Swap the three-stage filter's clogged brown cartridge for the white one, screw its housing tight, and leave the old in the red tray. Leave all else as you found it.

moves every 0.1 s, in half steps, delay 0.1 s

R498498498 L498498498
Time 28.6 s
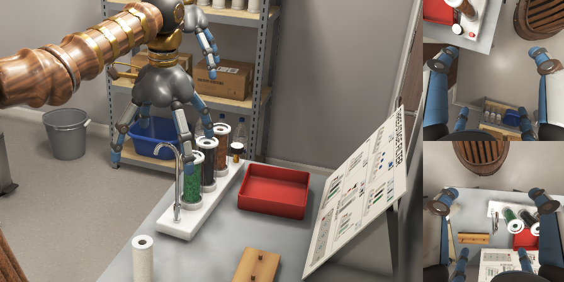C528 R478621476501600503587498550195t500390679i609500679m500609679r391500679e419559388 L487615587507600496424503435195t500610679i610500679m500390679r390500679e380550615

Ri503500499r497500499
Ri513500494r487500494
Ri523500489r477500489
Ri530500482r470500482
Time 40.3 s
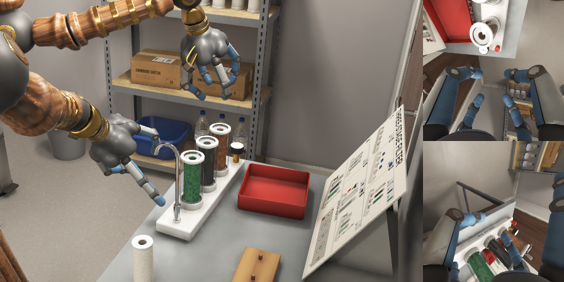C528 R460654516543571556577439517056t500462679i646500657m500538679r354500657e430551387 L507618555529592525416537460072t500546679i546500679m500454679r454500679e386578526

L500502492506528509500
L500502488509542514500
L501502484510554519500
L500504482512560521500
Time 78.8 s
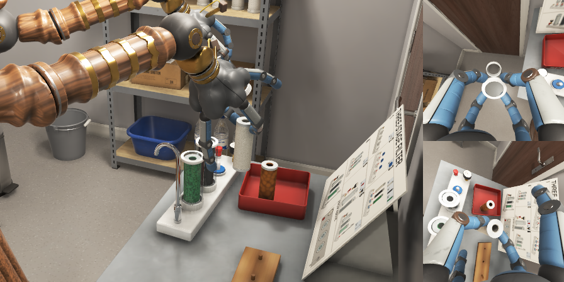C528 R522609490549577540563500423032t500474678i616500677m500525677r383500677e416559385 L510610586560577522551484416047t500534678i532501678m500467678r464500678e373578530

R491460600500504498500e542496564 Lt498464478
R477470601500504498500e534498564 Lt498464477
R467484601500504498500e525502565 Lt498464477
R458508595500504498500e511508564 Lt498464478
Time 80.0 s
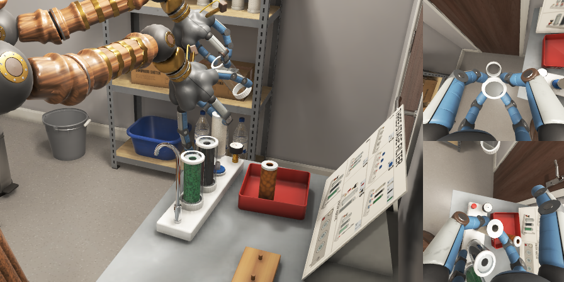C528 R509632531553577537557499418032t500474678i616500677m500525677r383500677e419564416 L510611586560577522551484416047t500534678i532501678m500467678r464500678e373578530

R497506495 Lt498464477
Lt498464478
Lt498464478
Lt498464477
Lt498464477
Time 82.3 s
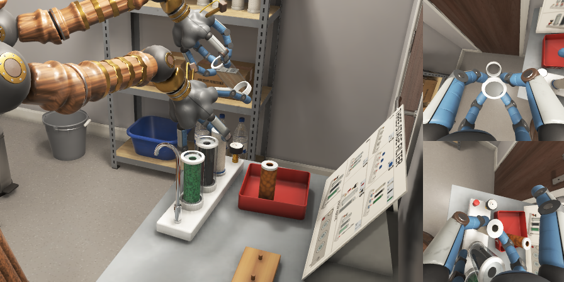C528 R509640530553576537558500418032t500474678i616500677m500525677r384500677e419565417 L510610586560577522551484416047t500534678i532501678m500467678r464500678e373578530

Rt500499500m500499500 Lt498464477
Rm500501500 Lt498464477
Rt500499500m499502500 Lt498464477
Rt500499500 Lt498464478
Rt500498500m499502500 Lt498464478
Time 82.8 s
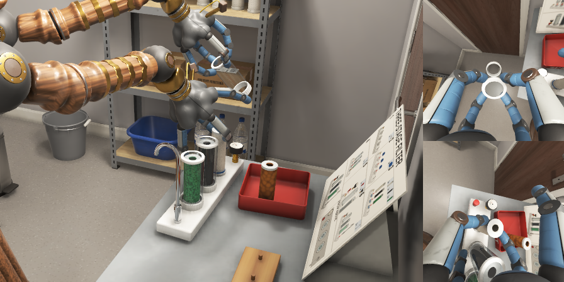C528 R509641530553576537558500418037t500471678i616500677m500528678r384500677e419565417 L510610586560577522551484416047t500534678i532501678m500467678r464500678e373578530

Rt500491500i513500494m500509500r487500494 Lt498464477
Ri519500489r483500491 Lt498464477
Ri518500489m500507501r483500490 Lt498464478
Ri515500490m500504501r484500489 Lt498464478i460503476
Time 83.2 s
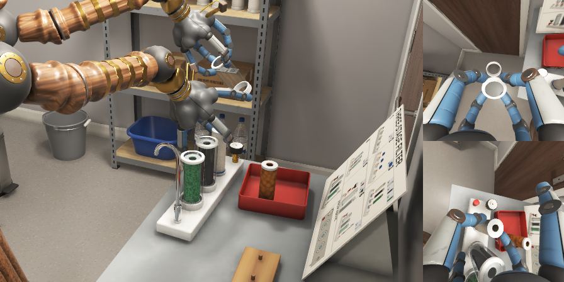C528 R509641530553576537558500418053t500463678i630500670m500535678r371500670e419565417 L510610586560577522551484416047t500534678i532501678m500467678r464500678e373578530

R498488500i512500491r486500490 Lt498464478
R498468500t500500501i509500493r491500492 Lt498464477
R489458496498496498500r496500496 Lt498464477
R473462494493486492500r496500496 Lt498464477
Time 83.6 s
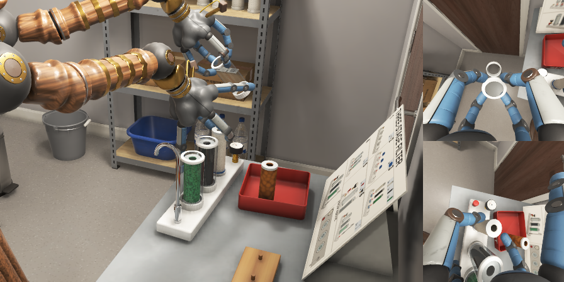C528 R509636530553576537558499418056t500462679i645500659m500538679r358500661e418565415 L510610586560577522551484416047t500534678i532501678m500467678r464500678e373578530

R458472493490478488500r497500497e490502469 Lt498464477
R447486491488474487500i501500499e485504464 Lt498464478
R443498490489472485500e483506464 Lt498464478
R442508492489470485500r497500497 Lt498464477
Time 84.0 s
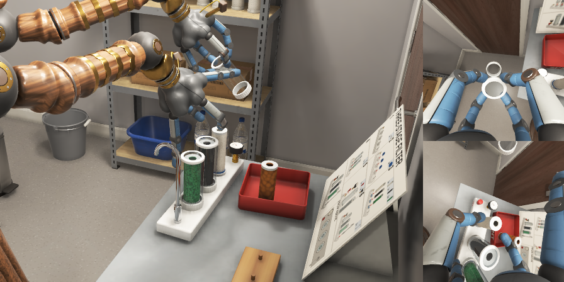C528 R500632529553575540570487430056t500462679i645500659m500538679r360500663e414566408 L510610586560577522551484416047t500534678i532501678m500467678r464500678e373578530

R447512489487470485500i502500498r494500495 Lt498464477
R449516489487472485500 Lt498464477
R451520488489472485500r495500496e510486463 Lt498464478
R454522484486470487500r497500497e520480461 Lt498464478
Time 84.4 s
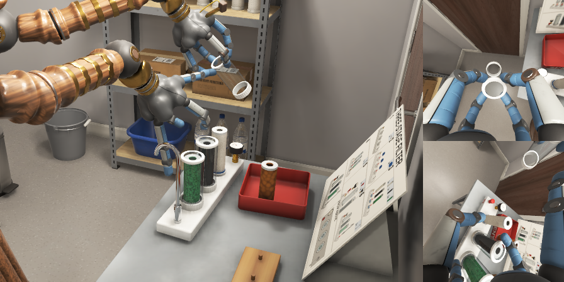C528 R489634528553572545581474447056t500462679i644500659m500538679r357500660e412567402 L510610586560577522551484416047t500534678i532501678m500467678r464500678e373578530

R459524481486470487500e521480466 L497496487498498502500t498464477
R461526482489472485500e521480466 L495492466495496505500t498464477
R462528478489472485500e523478466 L493484445490492508500t498464477
R463530474486470487500e525478468 L489478424485486513500t498464477
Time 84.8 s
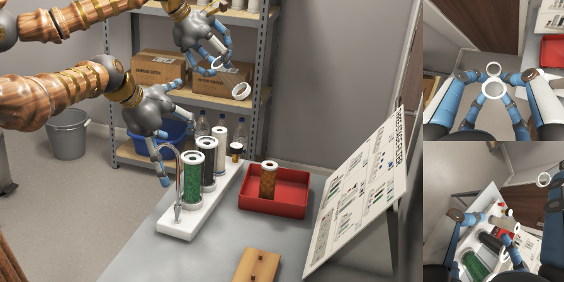C528 R479640524550571550586458472056t500462679i644500659m500538679r354500658e416562392 L509610581558579521553483417047t500534678i532501678m500467678r464500678e374578530

R465530470486470487500e525476470 L490474412482484517500t498464477
R466530468487472485500e525476470 L490472410480484518500t498464477
R464532468489472485500e524476474 L489468414478482518500t498464477
R463534470488470487500e521478478 L489468414476482519500t498464477
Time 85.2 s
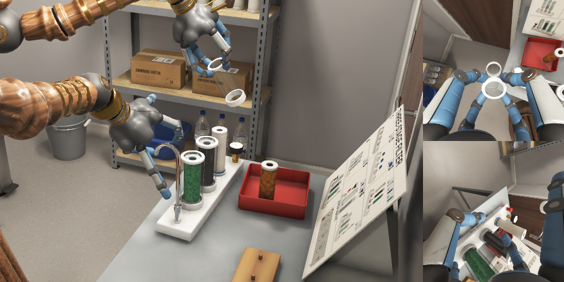C528 R471647518547570553584446496056t500462679i644500659m500538679r354500657e420557385 L507605562545588515565479427047t500534678i532501678m500467678r464500678e379578533

R468536475488474487500e517484487 L491466416477484520500t498464477
R475538483490478490500e513492499 L491466414477484520500t498464477
R484532489493484492500e509496504 L489472414477484520500t498464477
R493526494496492497500e505500507 L488484418480484518500t498464477
